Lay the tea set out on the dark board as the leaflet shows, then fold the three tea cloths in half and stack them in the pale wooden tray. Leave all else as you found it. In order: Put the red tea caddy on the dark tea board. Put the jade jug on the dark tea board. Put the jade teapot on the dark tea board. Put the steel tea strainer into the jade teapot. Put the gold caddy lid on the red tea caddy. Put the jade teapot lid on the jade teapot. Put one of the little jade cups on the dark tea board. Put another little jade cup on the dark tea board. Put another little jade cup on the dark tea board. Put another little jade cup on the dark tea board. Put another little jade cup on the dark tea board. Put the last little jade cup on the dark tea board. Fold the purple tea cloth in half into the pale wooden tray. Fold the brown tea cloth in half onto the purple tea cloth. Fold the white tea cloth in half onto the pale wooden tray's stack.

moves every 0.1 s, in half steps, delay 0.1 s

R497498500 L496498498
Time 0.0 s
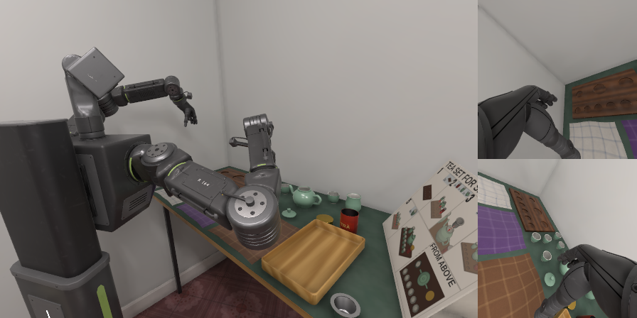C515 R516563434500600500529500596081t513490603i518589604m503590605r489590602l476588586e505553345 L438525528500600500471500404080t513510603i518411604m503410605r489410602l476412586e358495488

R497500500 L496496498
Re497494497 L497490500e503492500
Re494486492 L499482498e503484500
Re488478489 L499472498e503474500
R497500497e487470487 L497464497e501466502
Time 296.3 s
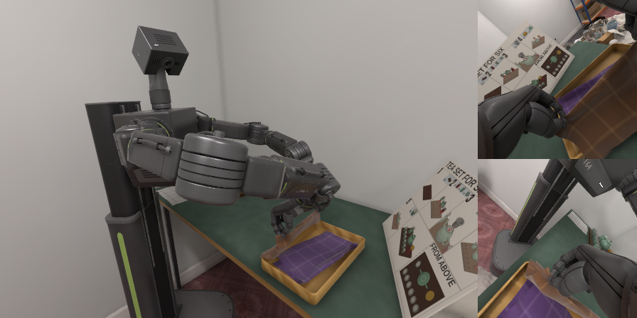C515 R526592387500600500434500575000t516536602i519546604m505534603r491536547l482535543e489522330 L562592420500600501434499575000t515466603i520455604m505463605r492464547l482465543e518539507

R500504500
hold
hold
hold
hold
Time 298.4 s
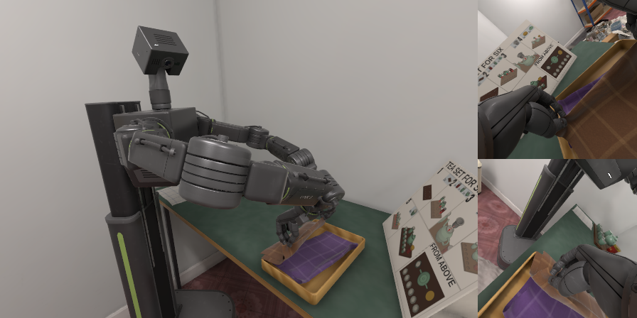C515 R530597384504600496434506575000t516536602i519546604m505534603r491536547l482535543e490524331 L566597416504600496434506575000t515466603i520455604m505463605r492464547l482465543e518543503

R514522483492500494500 L516520482492500494500
R516520484492500494500 L517522483492498494500
R516520482494500492500 L516522482492500494500
R516520482495500494500 L517520480495500494500
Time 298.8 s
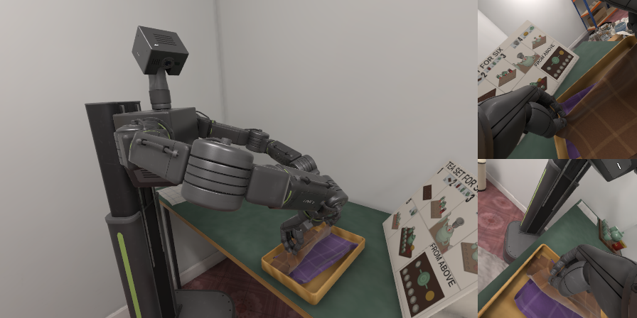C515 R533601380508599492434511575000t516536602i519546604m505534603r491536547l482535543e491525331 L570601412507599492434511574000t515466603i520455604m505463605r492464547l482465543e517547500

R516522482 L517520480496500495500
R516522482 L517520480
R516520482 L519520482
R516520482 L517520480
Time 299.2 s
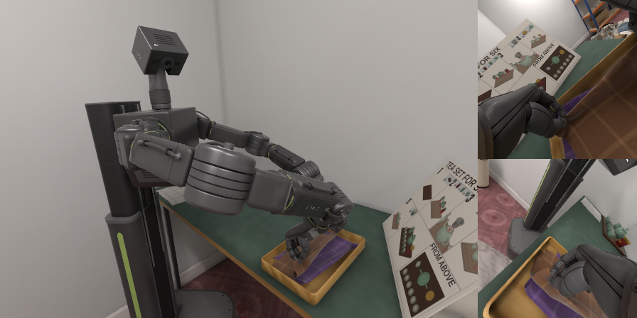C515 R536605377509599490435514574000t516536602i519546604m505534603r491536547l482535543e491527332 L573605408509599490435514574000t515466603i520455604m505463605r492464547l482465543e517549495

R516520482e510510512 L517520480
R516520482e511508514 L517520480
R516520482 L517520480
R514516486 L517518483
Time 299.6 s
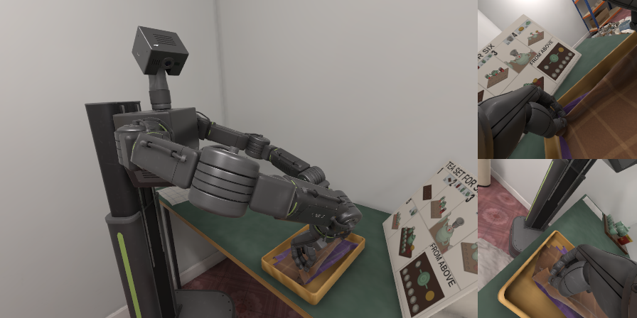C515 R539609374509599490435514574000t516536602i519546604m505534603r491536547l482535543e493529334 L576609405509599490435514574000t515466603i520455604m505463605r492464547l482465543e516551488

R513516487 L514516486
R508512491 L509510490
R506508492 L505506493
hold
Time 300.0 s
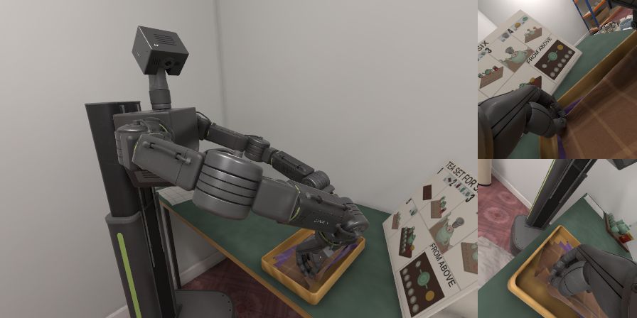C515 R541612371509599490435514574000t516536602i519546604m505534603r491536547l482535543e494531335 L579612402509599490435514574000t515466603i520455604m505463604r492464547l482465543e515552481

L500500500
hold
hold
hold
hold
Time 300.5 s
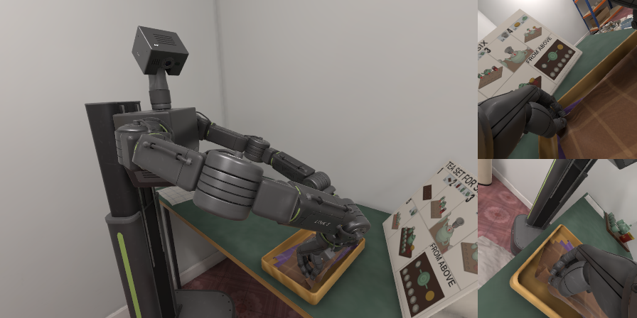C515 R541612371510599490435514574000t516536602i519546604m505534603r491536547l482535543e494531335 L579612401510599490435514574000t515466603i520455604m505463604r492464547l482465543e515552480

R498500501 L497500503
R500502500 L497502503
R502504499 L495504504
R502504499
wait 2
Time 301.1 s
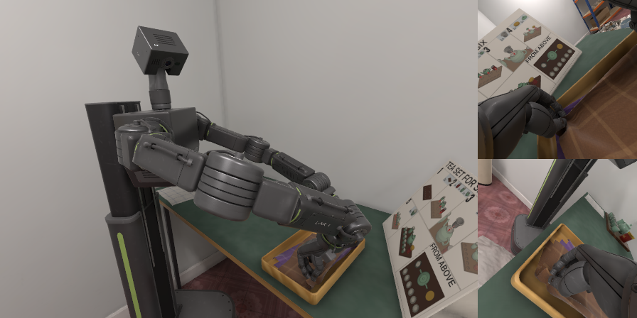C515 R542613370510599490435514574000t516536602i519546604m505534603r491536547l482535543e494532336 L579613401510599490434514574000t515466603i520455604m505463604r492464547l482465543e515552480

R498500501
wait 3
Rt500519490i498491496m499493494r500500501 Lt501478489i497508496m498510493
Rt498508497i500498499m500504499r500499503l501499502 Lt499489495i499501499m500500497r500502502l501501503
Rt497494501i501505501m501516502r500498507l500499504 Lt498504500i500494501m500488500r500502506l501502506
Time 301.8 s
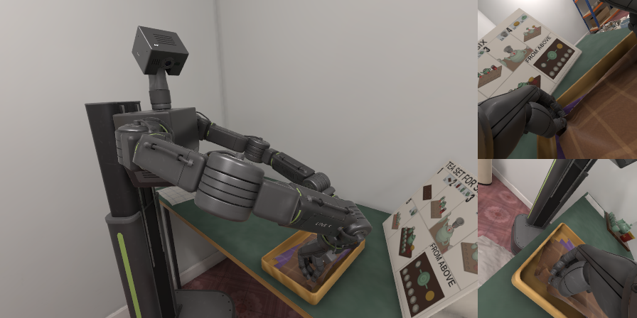C515 R542613370510599490435514574000t516536602i519546604m505534603r491536547l482535543e494532336 L579613402510599490434514574000t515466603i519455604m505463605r492464547l482465543e515552480

Rt497488502i501508501m501518502r500499505l500499504 Lt497509502i501492502m500485501r500501505l500501504
Rt495485503i500507501m501520503 Lt496512502i500493501m500485501r500500503
Ri500504501m500511501r500500502 Lt498508502m500492501r500500502l500500501
Rt499497500m500503500l500500501 Lt500503500i500499500
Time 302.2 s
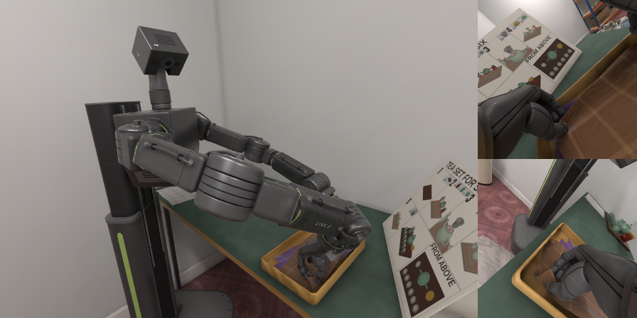C515 R542613370510599490435514574017t513525604i520555605m506554605r491534553l482534547e494532336 L579613402510599490434514574014t513474604i520447605m505448605r492466552l482466547e515552480

Rm500499500r500500502l500500501 Lr500500502l500500501
Rl500500501 Lt500499500r500500502l500500501
Rr500500501l500500501 Ll500500501
Lm500498501
Rl501500501 Ll500500501
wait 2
R498494501l500499501 L497494503
R497488500 L497490503
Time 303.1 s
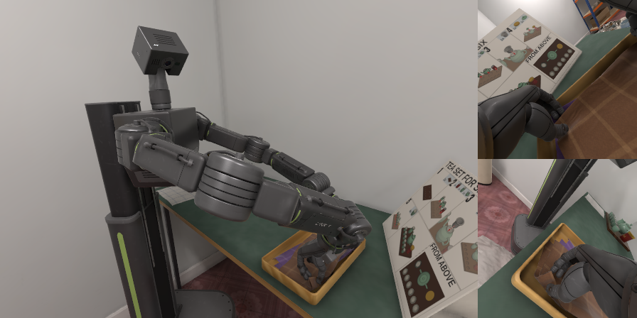C515 R542613370510599490435514574018t512524604i520555606m505555605r491534555l482534549e494532336 L579613402510599490434514574015t512475605i520446605m505447605r492466555l482467550e515552480

R499480498 L497482503
R500474497 L497474500
R503468497 L497464500
R503462497 L497458500m500501500
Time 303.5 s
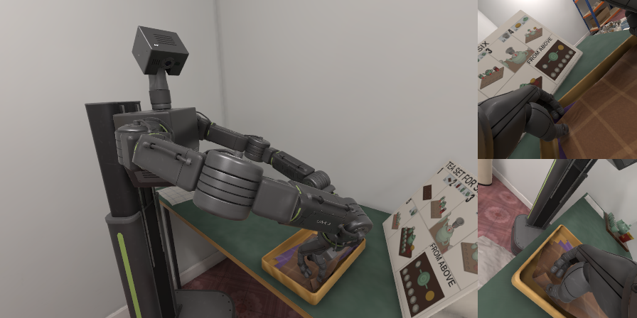C515 R542611370510599490435514574018t512524604i520555606m505555605r491534555l482533550e494531335 L579610402510599490435514574016t512475605i520446605m505445606r492466555l482467550e515551481

R502458499 L494458502501500502500e510474509
R497456503503500503500e502478499 L491458508504500505500
R492458506504500505500e503476500 L486458511505500506500
R487458513506500508500e505472503 L482460513508500506500
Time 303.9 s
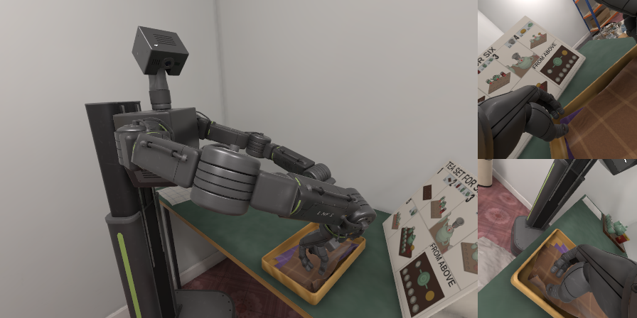C515 R543604369510599490435514574018t512524604i520555606m505555605r491534555l482533550e493528334 L579604402509599490434513574016t512475605i520446605m505446606r492466555l482467550e517547483

R484460516506500508500e504474502 L479462515508500506500
R484462516506500508500 L480462517508500506500
R484462516506500508500 L479462515506500508500
R484462516508500509500 L482462515506500508500
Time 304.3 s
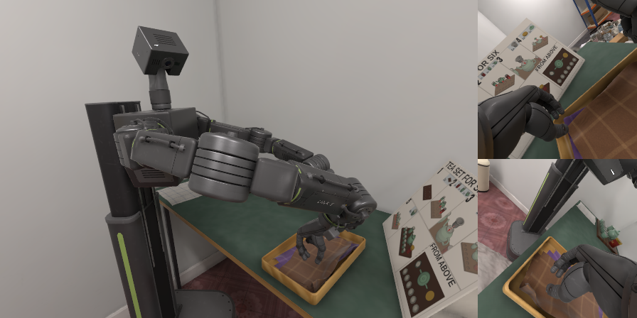C515 R541598371506600494434508575018t512524604i520555606m505555605r491534555l482533550e493523334 L576598404506600495434508575016t512475605i520446605m505446606r492466555l482467550e519543487

R484466516506500508500 L482466513506500508500
R486470514506500508500 L483470511505500506500
R488476510 L486476511504500505500
R491482508503500503500 L489482509503500503500
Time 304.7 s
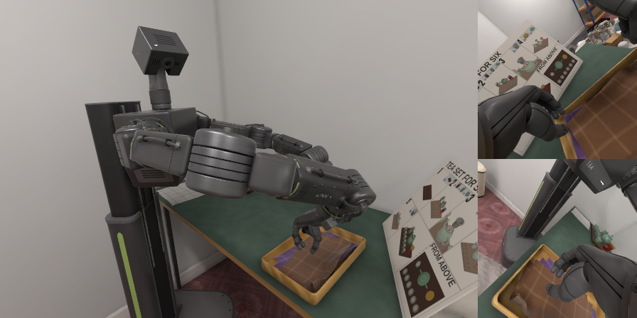C515 R538592374501600498434502575018t512524604i520555606m505555605r491534555l482533550e492521333 L573592406502600498434502575016t512475605i520446605m505446606r492466555l482467550e520539489

R494488505
hold
hold
hold
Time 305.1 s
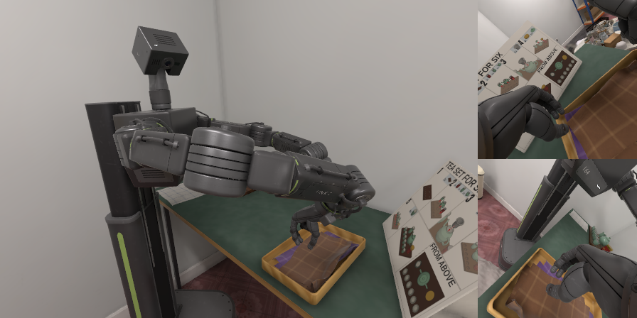C515 R537590375500600499434501575018t512524604i520555606m505555605r491534555l482533550e491521332 L572590407500600500434500575016t512475605i520446605m505446606r492466555l482467550e520538490

R497502505 L495502504
R495508509503500500500 L492506506
R492516515 L486516511
R487524519 L482524515
R484532524 L477532519
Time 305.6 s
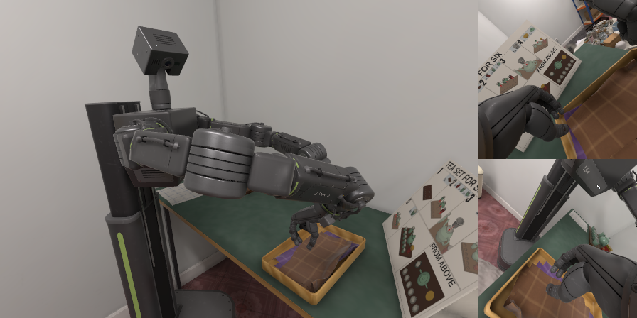C515 R537592376500600500434500575018t512524604i520555606m505555605r491534555l482533550e492522332 L571592408500600500434500575016t512475605i520446605m505446606r492466555l482467550e520539492

R482538528501500502500e508518509 L473538520
R480542529e509520511 L471542521499502498500
R482546528503502500500e509522511 L474546522
R484550524e510524512 L477550519
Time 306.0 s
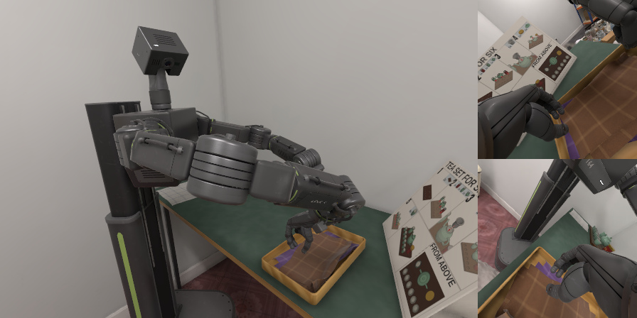C515 R534597380499600501434499575018t512524604i520555606m505555605r491534555l482533550e493524333 L568597410501600500434501575016t512475605i520446605m505446606r492466555l482467550e519542495

R487550519e513522515 L482550513
R491548510e513526515 L486548509
R495542507500500500500 L494542505
R497534503 L497534503
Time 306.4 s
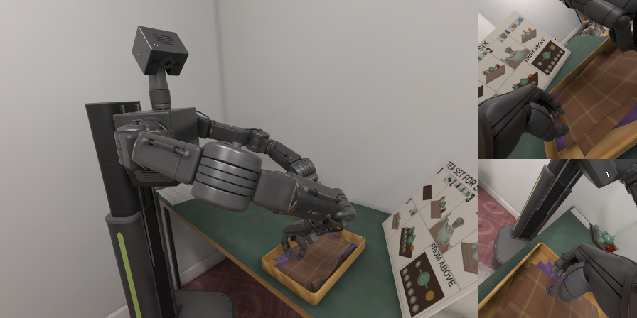C515 R533606383499600502434498575018t512524604i520555606m505555605r491534555l482533550e494528335 L565606413501600499434501575016t512475605i520446605m505446606r492466555l482467550e518547498

R498522501 L498524501
R498512501
L497504503
hold
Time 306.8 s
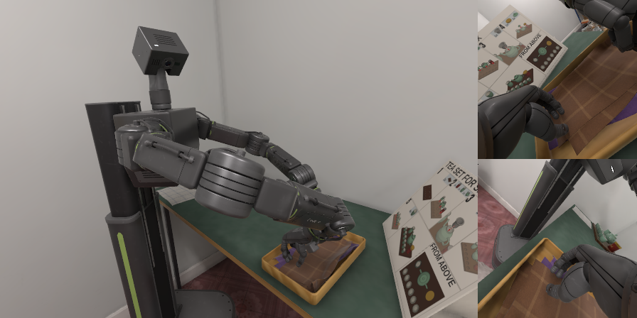C515 R532611383499600502434498575018t512524604i520555606m505555605r491534555l482533550e495531336 L565611413501600499434501575016t512475605i520446605m505446606r492466555l482467550e517549497

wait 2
L498500501
R498502501 L498504501
R498506501 L498508501
R497510503 L498510501
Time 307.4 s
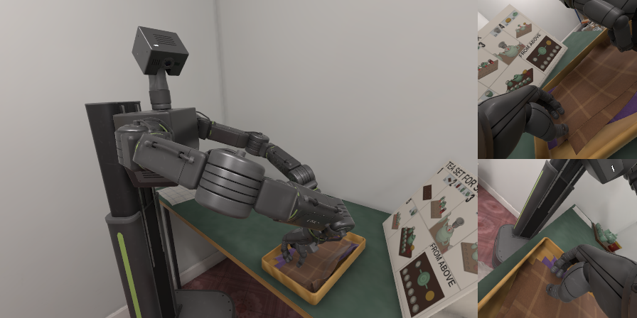C515 R532611383499600502434498575018t512524604i520555606m505555605r491534555l482533550e495531336 L564611413501600499434501575016t512475605i520446605m505446606r492466555l482467550e517550497

R497510503 L498510501
L497508503
R497504500
L497502503
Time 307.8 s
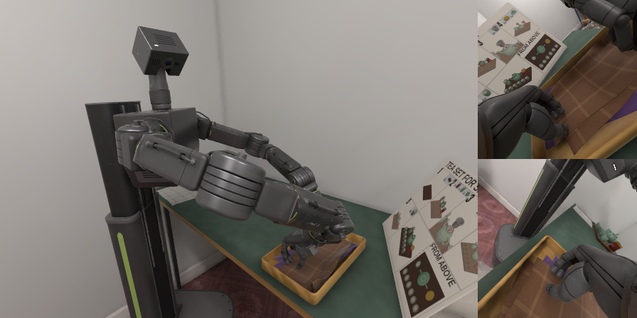C515 R532613383499600502434498575018t512524604i520555606m505555605r491534555l482533550e495532337 L565613413501600499434501575016t512475605i520446605m505446606r492466555l482467550e516551496

hold
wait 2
L496500501
R497500500 L493500501t500501500
R496500498 L491500502
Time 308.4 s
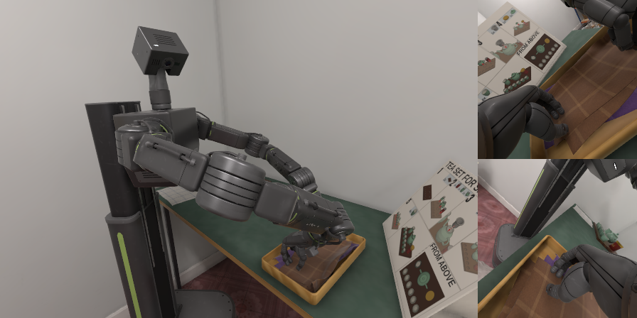C515 R532613383499600502434498575018t512524604i520555606m505555605r491534555l482533550e495532337 L564614413501600499434501575016t512475605i520446605m505446606r492466555l482467550e516551496

L491500502
R494500499 L488500502
R493500498 L488500502
R495500497 L488500502
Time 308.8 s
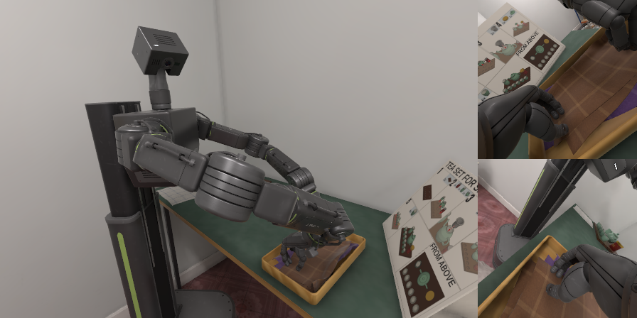C515 R532614382499600502434498575018t512524604i520555606m505555605r491534555l482533550e494532336 L563614413501600499434501575016t512475605i520446605m505446606r492466555l482467550e516551497

R495500497 L490500503
L491500502t501501500
Lm500500499
hold
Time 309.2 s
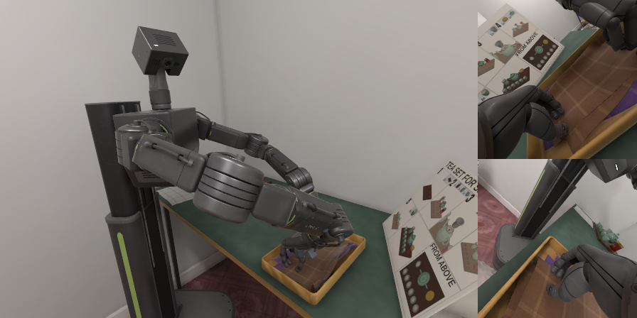C515 R531614382499600502434498575018t512524604i520555606m505555605r491534555l482533550e494532336 L562614413501600499434501575015t512474604i520446605m505446606r492466555l482467550e516551498

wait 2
R498488501t500494500i500507499m500506500 L498486501t500508500i500494500m500494501
R498476501t500489500i500513499m500511500 L497472503t501516500i500488500m500488501
R498456501 L495446504t500516499
R498438501i500505500 L489428506t500507500
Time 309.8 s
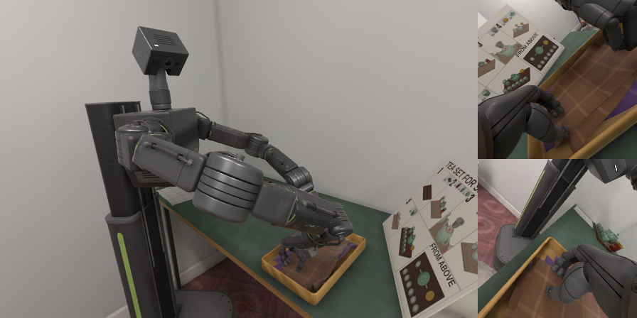C515 R531612382499600502434498575029t512519604i520561605m505560605r491534555l482533550e494532335 L562612413501600499434501575028t513481604i520441605m505441606r492466555l482467550e516551498

R501420504500502500500e491462486 L480426517500492500500t499500500
R504414507500506500500e494456489 L468438527500482500500
R506430511500516500500 L466456528500470500500
R506452511500526500500 L468472527500462500500
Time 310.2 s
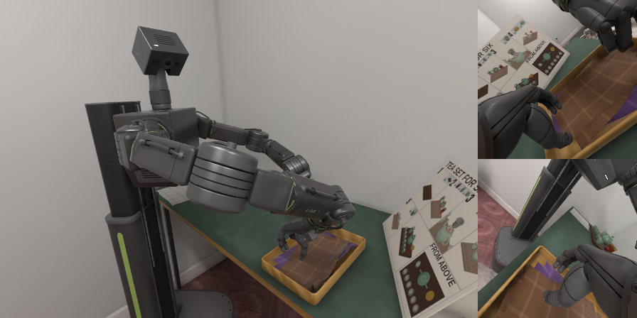C515 R532601382499600502435498576040t512513604i520566605m505566605r491534555l482533550e492526333 L559601415501600499431501573041t513488604i520434605m505434606r492466555l482467550e517546503

R506470511500534500500 L466484528500458500500
R505476509500536500500 L459484532500456500500
R506478511500538500500 L453484537500454500500e495502519
R507478512500538500500 L449482539500452500500e500490518
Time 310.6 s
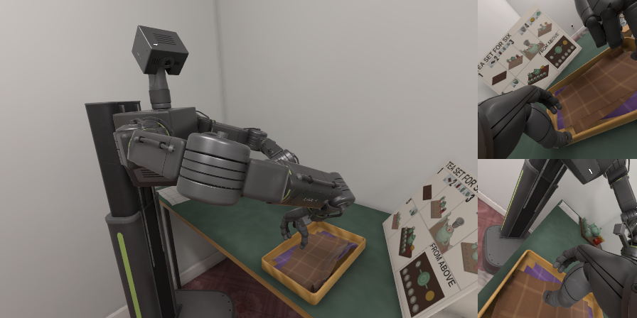C515 R533594384499600502449498586040t512513604i520566605m505566605r491534555l482533550e489522330 L554597420501600499417502555040t512487604i520434605m505434606r492466555l482467550e516547507

R509480514500538500500 L451482541500452500500e503482513
R510480512500538500500 L451482541500454500500e508466509
R510480515499538498500 L450482537501454502500e520426496
R510482515499538498500e492482494 L448484538501454502500e528382484
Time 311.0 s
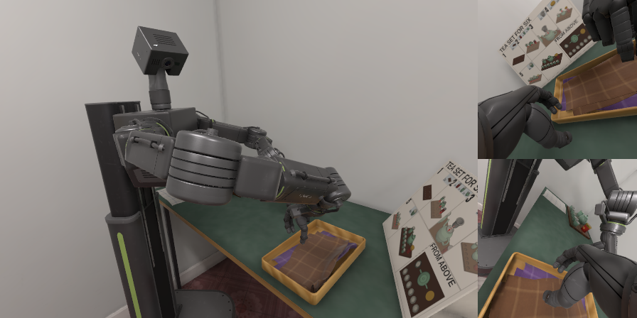C515 R535590386500600501472499596040t512513604i520566605m505566605r491534555l482533550e486520327 L545594427502600499404502527040t512487604i520434605m505434606r492466555l482467550e517541511

R508484516500538500500e493480495 L449482539501454502500e530358464
R508484516500538500500e493482495 L452482542501454502500e519350453
R510484518500540500500 L452482545503452503500e508358441
R509486521499538498500 L452482545504452502500e500370440
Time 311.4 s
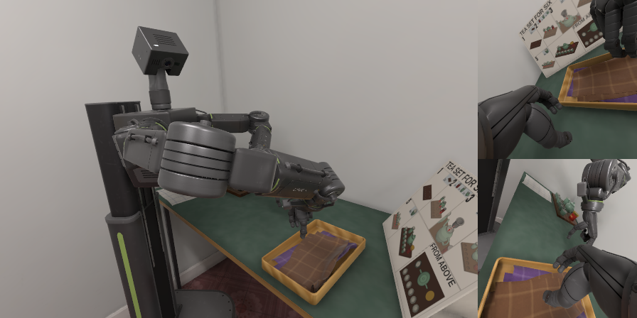C515 R537588388500600501491499600040t512513604i520566605m505566605r491534555l482533550e485517326 L537592432502600498400502505040t512487604i520434605m505434606r492466555l482467550e520524507

R511486522499538498500 L452482545504452502500e493390441
R512488527500538500500 L453482544503452500500e487404441
R511488529502538499500 L452482542501452502500e484416446
R513488531502538499500e508480509 L452482542501452502500e481430448
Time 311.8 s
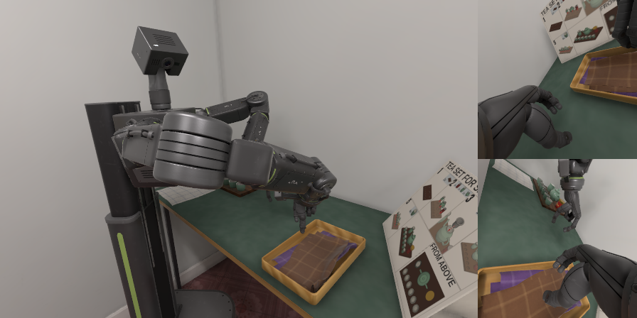C515 R539586391500600500513500599040t512513604i520566605m505566605r491534555l482533550e484514326 L530589440502600499402501478040t512487604i520434605m505434606r492466555l482467550e519505497

R512490534502538499500e509486511 L452482542501452502500e480438457
R512490537500538500500e514488514 L452482542503454500500e479444463
R513492541500538500500e518486519 L454484538503458500500e479452465
R515494543502538499500e522482523 L460486533501462502500e479456468
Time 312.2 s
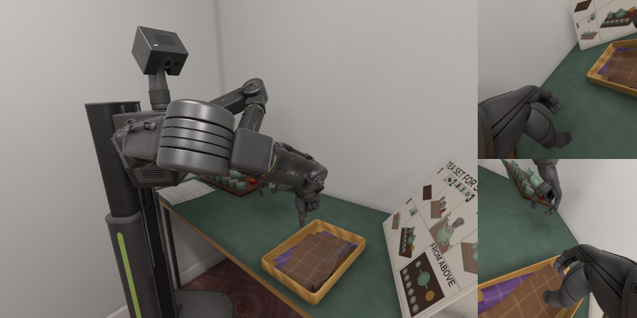C515 R542585396500600500535500594040t512513604i520566605m505566605r491534555l482533550e486511328 L522586446502600499412501453040t512487604i520434605m505434606r492466555l482467550e516494490

R515494543502538499500e523480528 L469490526501470502500e483464473
R513496544502538499500e524482529 L477492519501478502500e485472479
R511496545502538499500e526488531
R513496544502538499500e526502528
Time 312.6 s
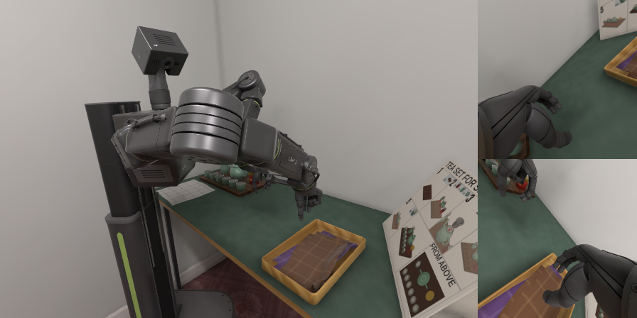C515 R545584404500600501557499582040t512513604i520566605m505566605r491534555l482533550e490507333 L516584451502600500423501436040t512487604i520434605m505434606r492466555l482467550e512487485

R513496541502536499500e522516521 L497498503
R512496537502532499500e519524513
R507496528502524499500e516518513
R505496519500518497500
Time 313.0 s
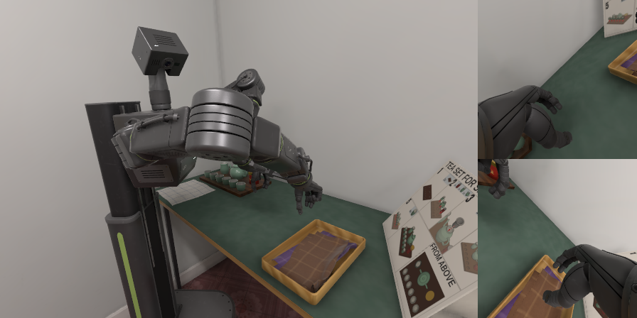C515 R547584409500600501571499571040t512513604i520566605m505566605r491534555l482533550e493509336 L516584452501600501424501435040t512487604i520434605m505434606r492466555l482467550e512486485

R502498512
hold
R498498504500502500500
hold
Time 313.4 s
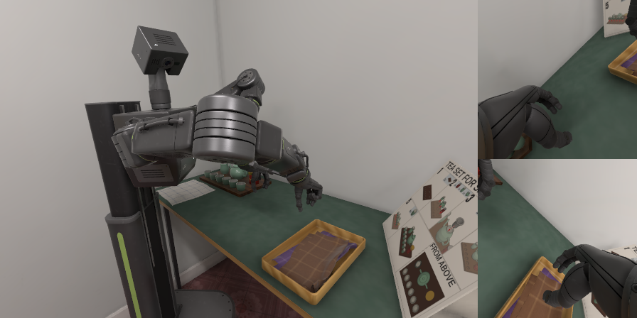C515 R548584412501600501576498565040t512513604i520566605m505566605r491534555l482533550e495510337 L516584452501600501424501435040t512487604i520434605m505434606r492466555l482467550e512486485

hold
L497506503e499500493
L497514503e497502484
L498524501e503510482
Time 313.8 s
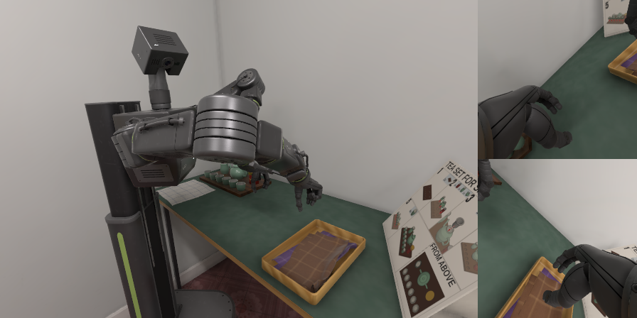C515 R548583412501600501576498565040t512513604i520566605m505566605r491534555l482533550e495510337 L516585452501600501424501436040t512487604i520434605m505434606r492466555l482467550e512486484

L498536501e509524480
L498548501500498500500e516536476
L498556501e519548476
L498556501e523556486
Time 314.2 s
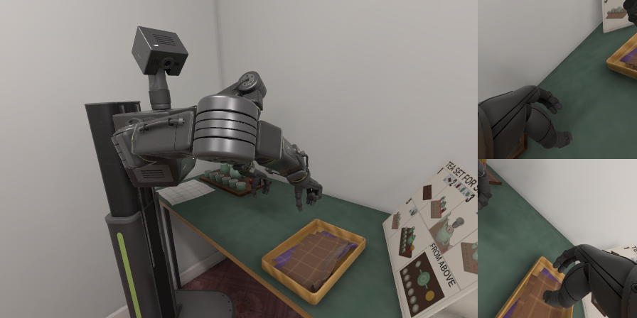C515 R548583412501600501576498565040t512513604i520566605m505566605r491534555l482533550e495510337 L516591452501600501424501435040t512487604i520434605m505434606r492466555l482467550e513489481

L498550501e520554493
L497538503e516546500
L497526503e510534500
L498516501e507522502
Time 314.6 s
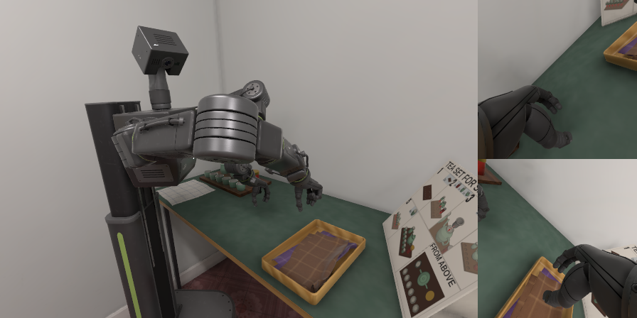C515 R548583412501600501576498565040t512513604i520566605m505566605r491534555l482533550e495510337 L516599452501600501424501435040t512487604i520434605m505434606r492466555l482467550e516498479

hold
L498502501
hold
hold
B500500502
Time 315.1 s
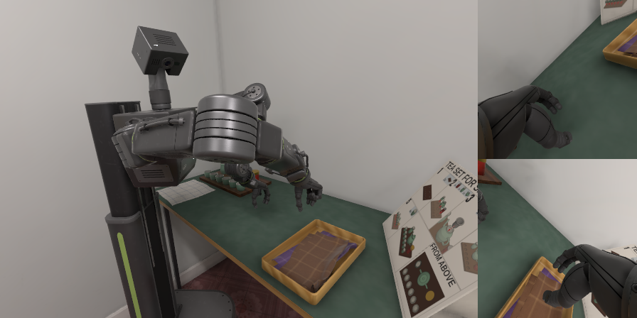C515 R548583412501600501576498565040t512513604i520566605m505566605r491534555l482533550e495510337 L516601452501600501424501435040t512487604i520434605m505434606r492466555l482467550e517500479

B499500506
B499500512
B498500519
B498500525
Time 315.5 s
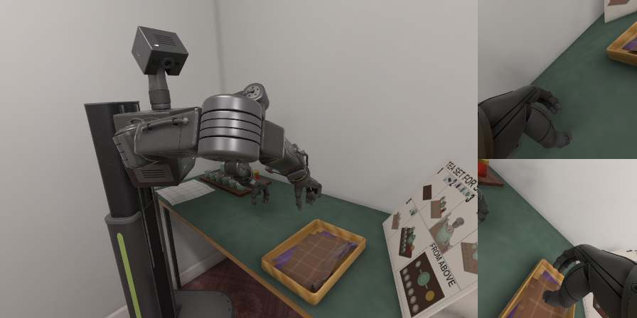C515 R549583415501600501575498567040t512513604i520566605m505566605r491534555l482533550e496510338 L515601454501600501426501433040t512487604i520434605m505434606r492466555l482467550e516500481

B497500531
B497500538
B496500544
B496500549
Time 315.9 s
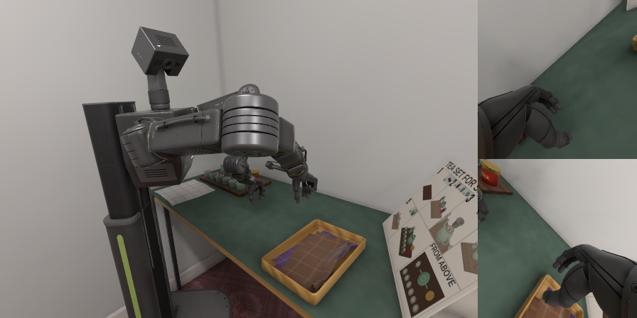C515 R549583428501600501567498574040t512513604i520566605m505566605r491534555l482533550e504510346 L512601463501600501433501426040t512487604i520434605m505434606r492466555l482467550e511500489

B495500554
B495500559
B495500563
B494500568
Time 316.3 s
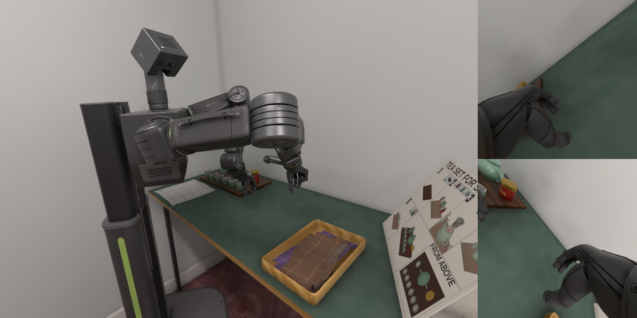C515 R547583450501600501554498584040t512513604i520566605m505566605r491534555l482533550e516510360 L505601478501600501447501415040t512487604i520434605m505434606r492466555l482467550e500500503

B493499572
B493499575
B493500578
B493500580
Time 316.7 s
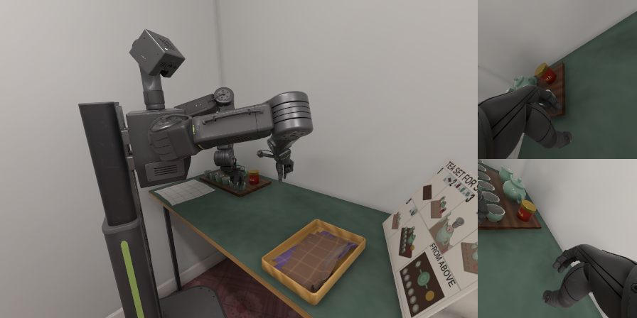C515 R539583476501600501534498594040t512513604i520566605m505566605r491534555l482533550e529510382 L491601495501600501466501406040t512487604i520434605m505434606r492466555l482467550e482500517

B493499582
B493499584
B493500585
B493500585
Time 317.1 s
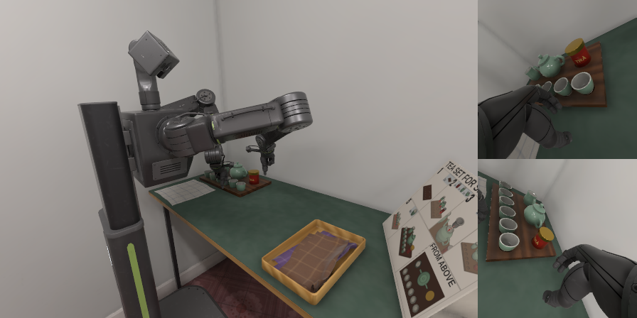C515 R524583504500600502510498600040t512513604i520566605m505566605r491534555l482533550e537510409 L473601510500600501491501400040t512487604i520434605m505434606r492466555l482467550e458500529

B493500585
B492500584
B492499583
B493499582
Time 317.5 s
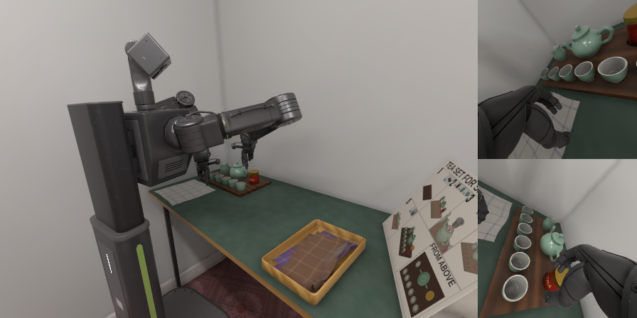C515 R500584528500600501484499599040t512513604i520566605m505566605r491534555l482533550e537510439 L450601521500600501517501401040t512487604i520434605m505434606r492466555l482467550e431500535

B493500580
B493500577
B494500574
B494499570
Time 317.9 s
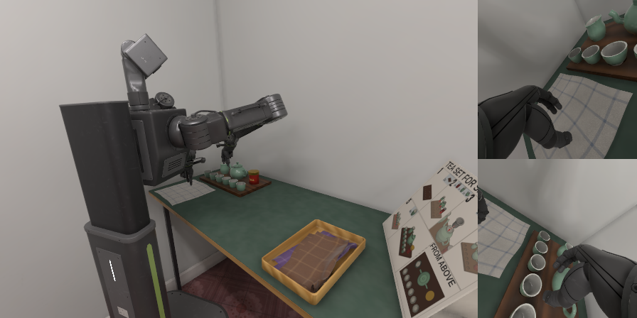C515 R474583543500600501461499592040t512513604i520566605m505566605r491534555l482533550e531510467 L427601525500600501540501408040t512487604i520434605m505434606r492466555l482467550e404500534

B494499566
B494500562
B495500558
B496500553
